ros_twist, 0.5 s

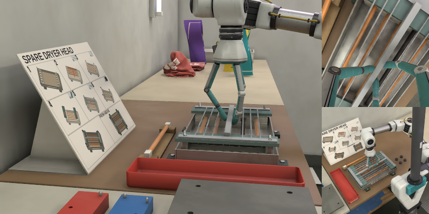R 446 47 60, 0 1 -100, -100 -3 0, 28, tips 0 -8 197, 21 14 199, -23 14 200. Camera 368 1149 325, 22 -95 -21, -97 -23 0

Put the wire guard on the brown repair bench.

twist: {linear: {x: 0.000, y: 0.000, z: 0.024}, angular: {x: 0.00, y: 0.00, z: 0.00}}
gripper: {position: 0.013}
thumb: {thumb_x: 0.000, thumb_y: 0.000, thumb_z: 0.000}
index: {index_x: 0.000, index_y: 0.000, index_z: 0.000}
middle: {middle_x: 0.000, middle_y: 0.000, middle_z: 0.000}
